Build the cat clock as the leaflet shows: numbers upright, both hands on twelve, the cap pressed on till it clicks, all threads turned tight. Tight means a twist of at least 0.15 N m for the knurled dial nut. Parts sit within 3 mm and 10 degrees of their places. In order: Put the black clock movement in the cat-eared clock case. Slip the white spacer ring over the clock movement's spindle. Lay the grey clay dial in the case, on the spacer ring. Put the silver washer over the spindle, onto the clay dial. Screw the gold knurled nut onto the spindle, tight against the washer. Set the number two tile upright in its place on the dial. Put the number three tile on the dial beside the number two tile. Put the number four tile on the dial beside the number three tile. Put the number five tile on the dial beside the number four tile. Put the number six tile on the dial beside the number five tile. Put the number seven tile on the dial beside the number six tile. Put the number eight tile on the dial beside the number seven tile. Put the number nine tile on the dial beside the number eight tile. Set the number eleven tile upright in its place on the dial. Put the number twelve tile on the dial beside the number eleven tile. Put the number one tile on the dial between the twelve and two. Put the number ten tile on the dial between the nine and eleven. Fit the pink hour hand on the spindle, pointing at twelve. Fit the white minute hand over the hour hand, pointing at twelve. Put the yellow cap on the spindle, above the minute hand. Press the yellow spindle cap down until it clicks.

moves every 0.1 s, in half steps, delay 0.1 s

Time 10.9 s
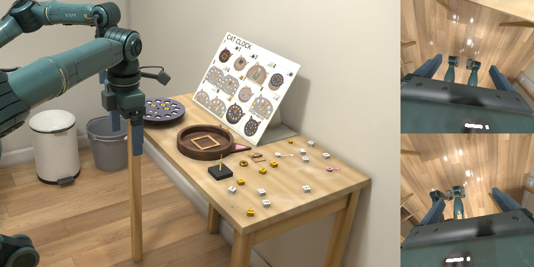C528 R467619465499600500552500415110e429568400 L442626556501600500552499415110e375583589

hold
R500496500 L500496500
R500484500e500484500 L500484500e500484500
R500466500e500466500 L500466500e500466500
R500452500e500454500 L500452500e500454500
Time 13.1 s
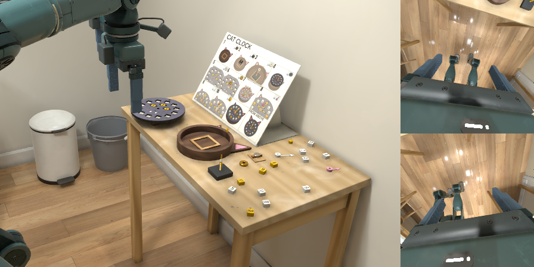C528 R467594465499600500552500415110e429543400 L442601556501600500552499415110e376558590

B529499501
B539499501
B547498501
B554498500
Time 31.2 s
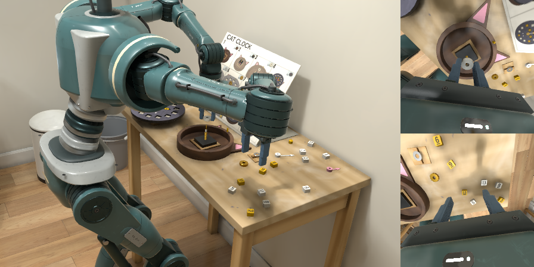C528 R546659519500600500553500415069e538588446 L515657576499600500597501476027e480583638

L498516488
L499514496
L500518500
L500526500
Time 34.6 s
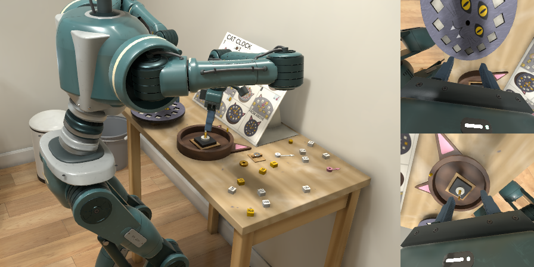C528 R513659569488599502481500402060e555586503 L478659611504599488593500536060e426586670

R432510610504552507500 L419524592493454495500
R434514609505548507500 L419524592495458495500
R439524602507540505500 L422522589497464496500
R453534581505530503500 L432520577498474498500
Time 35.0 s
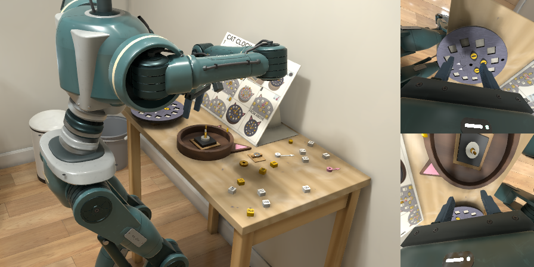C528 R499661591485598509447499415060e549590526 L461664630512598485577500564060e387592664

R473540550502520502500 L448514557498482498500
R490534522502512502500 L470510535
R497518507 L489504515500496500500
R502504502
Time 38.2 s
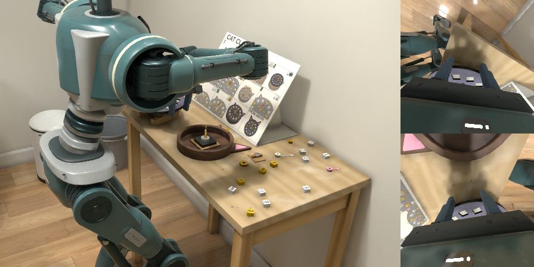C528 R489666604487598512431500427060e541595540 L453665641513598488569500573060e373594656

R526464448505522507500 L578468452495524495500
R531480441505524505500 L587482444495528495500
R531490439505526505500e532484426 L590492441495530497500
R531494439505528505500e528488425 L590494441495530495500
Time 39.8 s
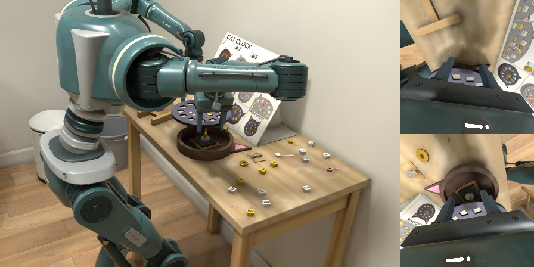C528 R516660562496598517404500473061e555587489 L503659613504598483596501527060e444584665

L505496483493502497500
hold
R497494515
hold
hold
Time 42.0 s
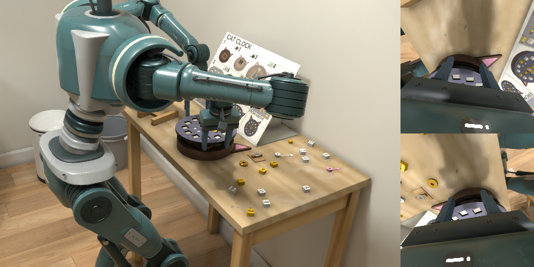C528 R520668548495598517404500473061e552591472 L508667599504598483596501526060e457588659

R497502515 L503502483
R497506515 L503506483
R497506515 L502508481
R497506515 L502508481
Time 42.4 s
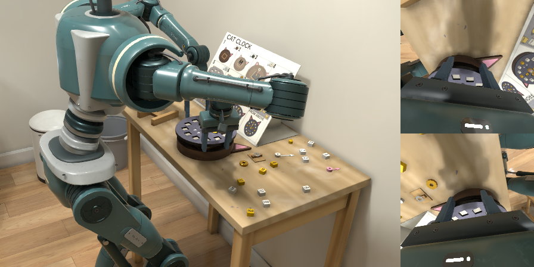C528 R520669548495598517404500473061e552592472 L508668599504598482596501526060e457589659

R497506515 L503508483
R497506515 L503508483
R497506515 L503508483
R497508515 L503508483
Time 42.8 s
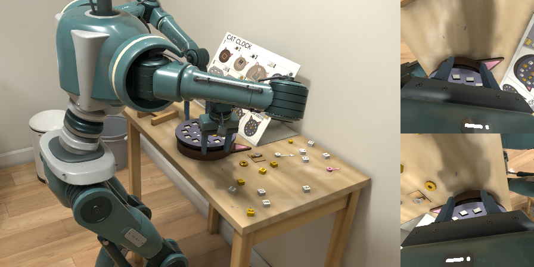C528 R520672547495598517404500473061e552593473 L507671599504598482596501526060e458590659

R497508515 L503508483
R497506515 L503508483
R499506515 L505506483
L505504483
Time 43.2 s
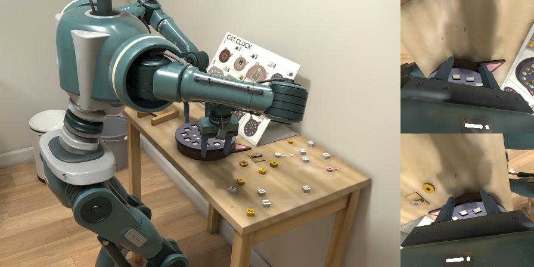C528 R520674547495598517404500473061e552595473 L507673599504598482596501526061e458592659

R500500500500500500500 L500500500500500500500
hold
hold
hold
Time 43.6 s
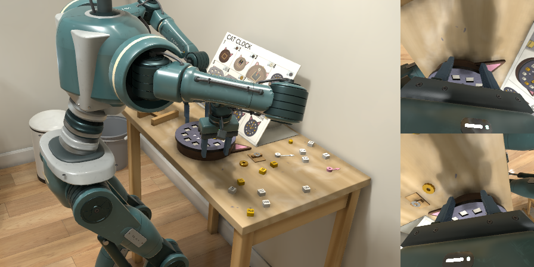C528 R520674547495598517404500473060e553595473 L507673599504598483596501526060e458592659

hold
R500498500
R500498498
R501498496 L499500504
R502498491 L498498511
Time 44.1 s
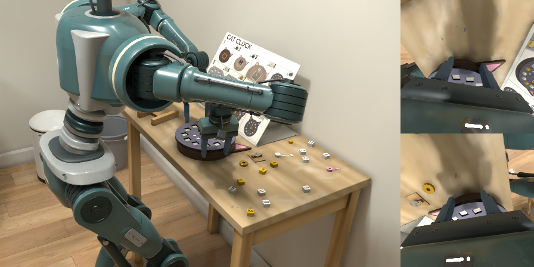C528 R520674547495598517404500473060e552595473 L507673599504598483596501526060e458592659

R504498487 L495498515
R506488489500502500500 L495488515
R509472494500506500500 L495470513500504500500
R522464506498518500500 L485458526504516501500
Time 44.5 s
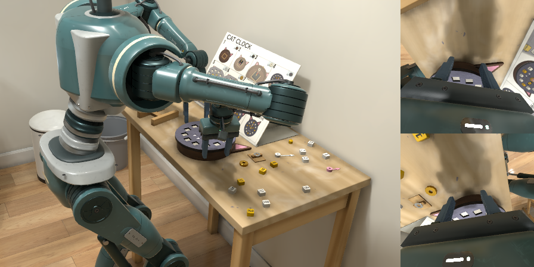C528 R521673545495598518404500473060e551594470 L506672601504598482596501526060e455591660

R544472516494542499500 L466458554508540500500
R560484523492564500500 L454464575512560500500
R562492522490572502500e510492529 L451474579514568499500
R557496519490574502475e510492531 L450480577516570499500
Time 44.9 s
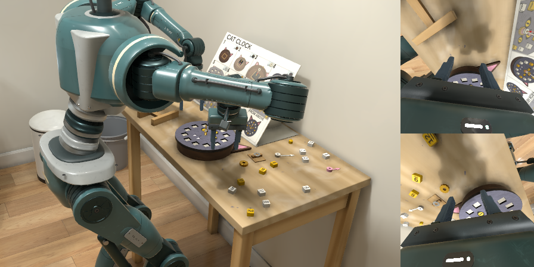C528 R529667548500599515400500501060e552592471 L500664611500599487600500501060e447586664

R554500516492574502500e509496527 L453482579514570497500
R550502516493574504500e509502527 L456484574511560496500
R551500518493574505500e507502527 L466488556507542496500
R551502518493572505500e507502527 L479492537505524497500
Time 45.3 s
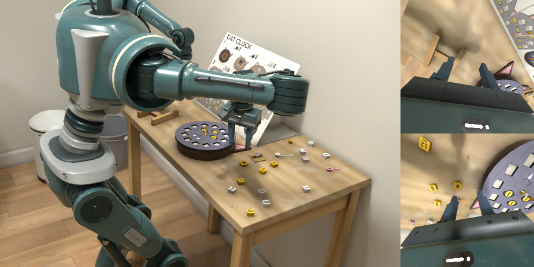C528 R540667552504600507415500552040e554591477 L490660627499600497589500455060e432582668

R555508518495570507500 L491496516502510500500
R551512518497560507500 L497500505
R540516514497546505500
R524518509496528503500
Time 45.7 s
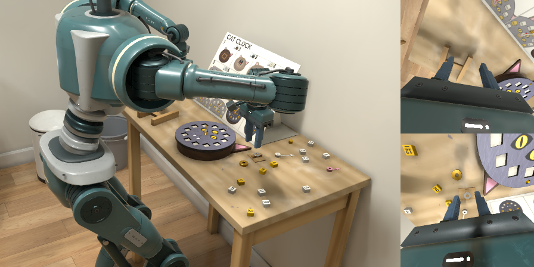C528 R551669556501600502450499587035e555592482 L487659632500600500584500445060e426582669

R511510506
hold
hold
hold
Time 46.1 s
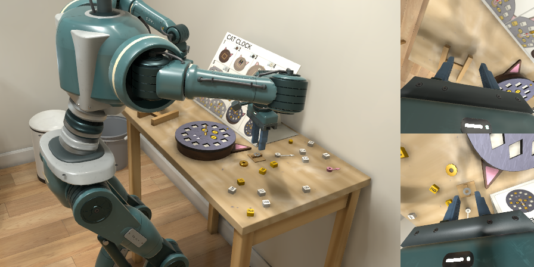C528 R554671557499600500461500592035e555594485 L487659632500600500584500445060e426582669

hold
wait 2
R500522498
R499540496
R497544496
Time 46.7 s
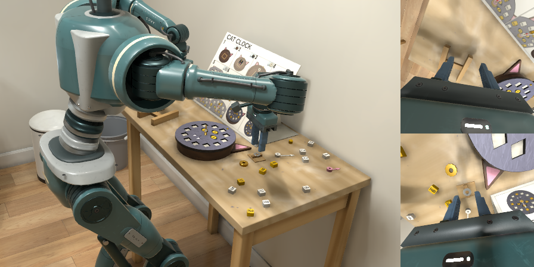C528 R554674557500600500461500592035e555594485 L487659632500600500584500445060e426582669

R500532500
R500518500
R500506500
hold
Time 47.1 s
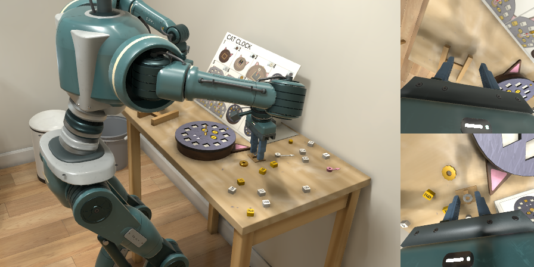C528 R554679557500600500461500592035e555598486 L487659632500600500584500445060e426582669

R500500500500502498479
hold
R500500500500500500500
hold
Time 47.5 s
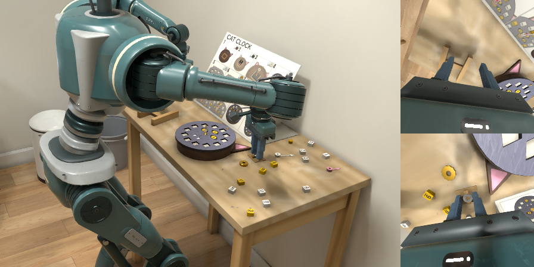C528 R554679557500600500462500592022e555598486 L487659632500600500584500445060e426582669

hold
hold
R500500500500500500492
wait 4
R494482501
R487462505
R462446514
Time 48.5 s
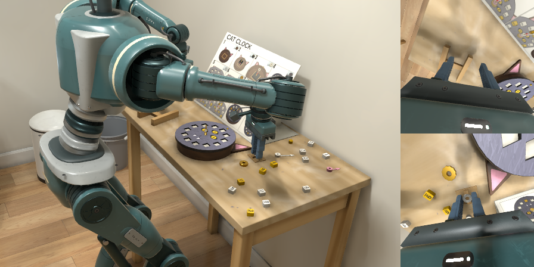C528 R554678557500600500462500592021e555597485 L487659632500600500584500445060e426582669

R433442522e504468520
R410448528
R400456530
R396462533
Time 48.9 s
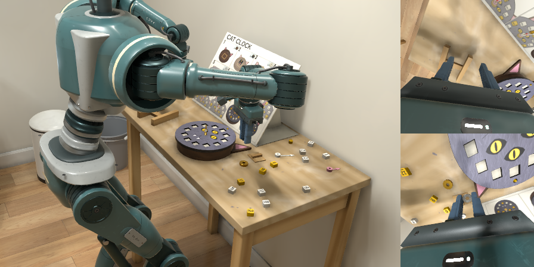C528 R541667561501600500462500592021e555592489 L487659632500600500584500445060e426582669

R397466535
R398472533
R406478529
R431492522
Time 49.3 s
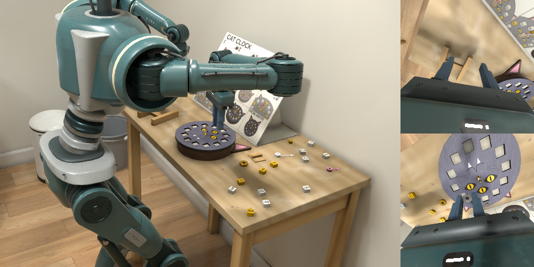C528 R519659567500600500462500592021e555589502 L487659632500600500584500445060e426582669

R454504515
R479508506
R494504501
R500500500
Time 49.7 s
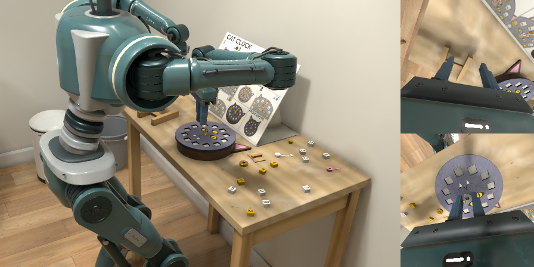C528 R509659571500600500462500592021e554590512 L487659632500600500584500445060e426582669

hold
hold
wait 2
R515506505
R527512511
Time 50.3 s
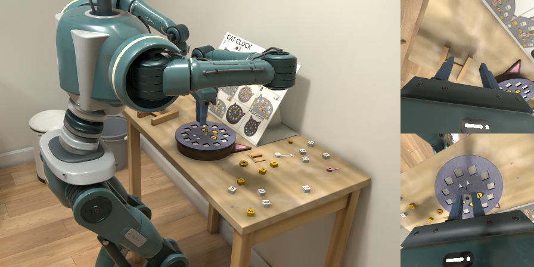C528 R509659571500600500462500592021e554590511 L487659632500600500584500445060e426582669

R522516510
R511518506e502502500
R504522501
R502524500
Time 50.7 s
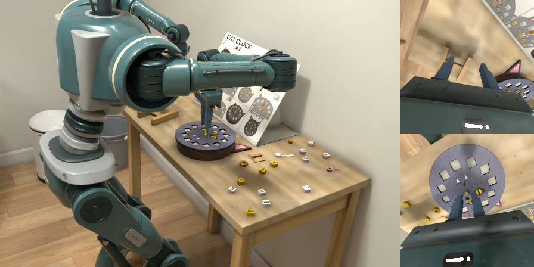C528 R513663573500600500462500592021e554591511 L487659632500600500584500445060e426582669

R500526500
R498524500
R500524500
R500524500
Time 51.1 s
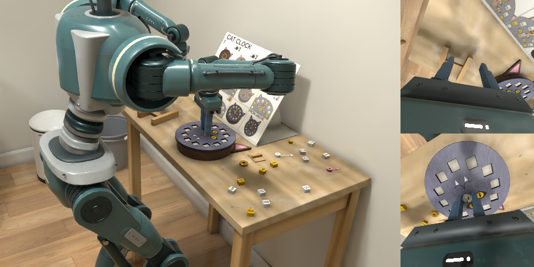C528 R513668573500600500462500592021e554594511 L487659632500600500584500445060e426582669

R500516500
hold
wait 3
R500500500500500500511
hold
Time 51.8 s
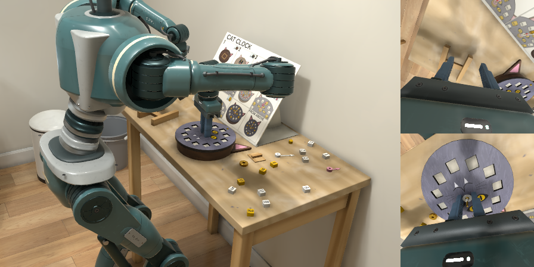C528 R513670572500600500462500592021e554596512 L487659632500600500584500445060e426582669

hold
hold
R500486500
R500464500
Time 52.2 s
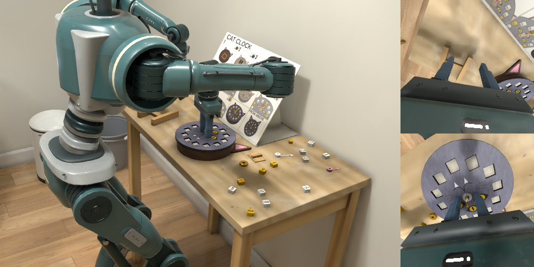C528 R513670572500600500462500592032e554596512 L487659632500600500584500445060e426582669

R507442495500494500500
R517426482500484500500
R531440471500466500500
R541480461500442500500
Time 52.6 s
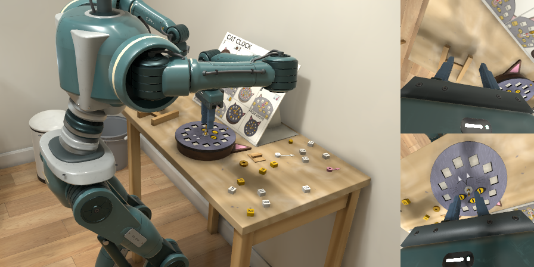C528 R515660571500600500457500590032e555590508 L487659632500600500584500445060e426582669

R545512458498428500508e505498442
R543524461498424500500e502504449
R540522465500422500500e500502451
R538522466500422500500e499504453
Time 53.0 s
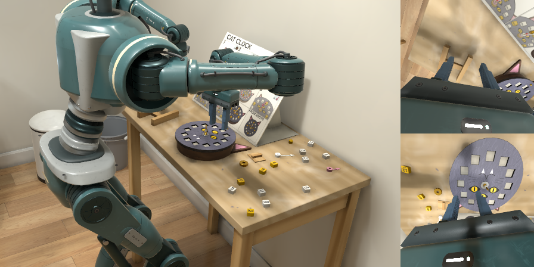C528 R524659563500600500421500561040e556588496 L487659632500600500584500445060e426582669

R536522468500422500500e498506458
R536522468500422498500e496502462
R536520466500422498500
R538520466500422500500
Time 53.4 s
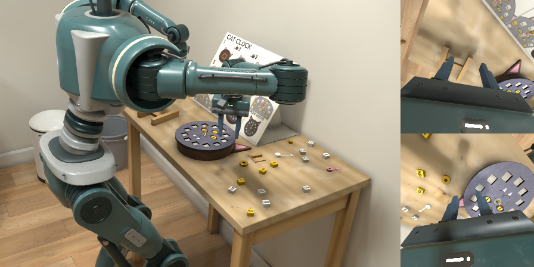C528 R531664556500600500400500509040e555589487 L487659632500600500584500445060e426582669

R540526463500424500500
R542528463500426500500
R534530469500436500500
R524532479500452500500
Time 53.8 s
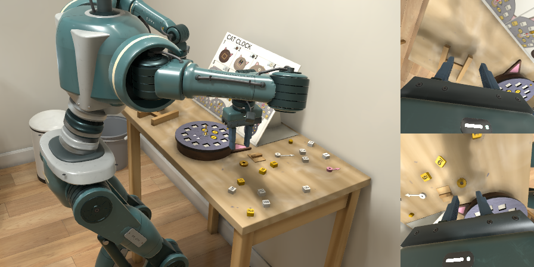C528 R540669549500600500410500456040e554590478 L487659632500600500584500445060e426582669

R512526489500470500500
hold
hold
hold
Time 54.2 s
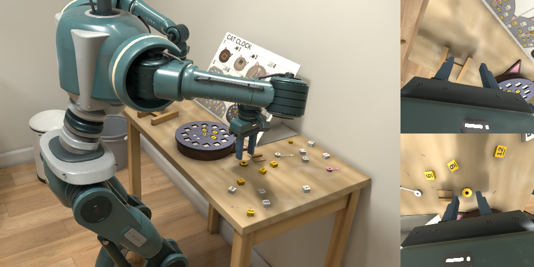C528 R543674546500600500424500435040e553592475 L487659632500600500584500445060e426582669

hold
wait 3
R500518502500498500500
R500536502
R500538500500498500500e502512512
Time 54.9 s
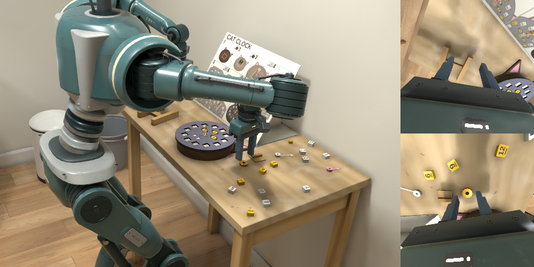C528 R543676546500600500424500435040e553593476 L487659632500600500584500445060e426582669

R500528500
R500514500
hold
R500500502
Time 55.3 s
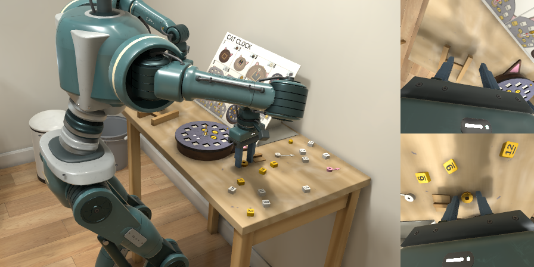C528 R543681546500600500424500435040e554595477 L487659632500600500584500445060e426582669

R500500502500500500479
R500500500
hold
hold
hold
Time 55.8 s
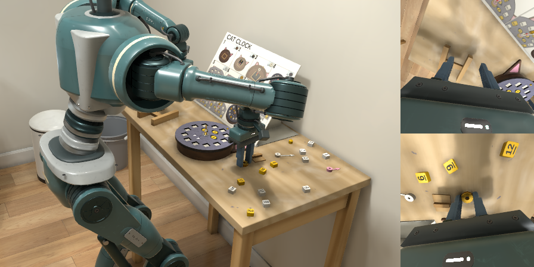C528 R543681546500600500424500435026e554595478 L487659632500600500584500445060e426582669

hold
R500500500500500500492
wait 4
R498480502500492500500
R493460507500480500500
R484446520500460498500
R475444529500440498500
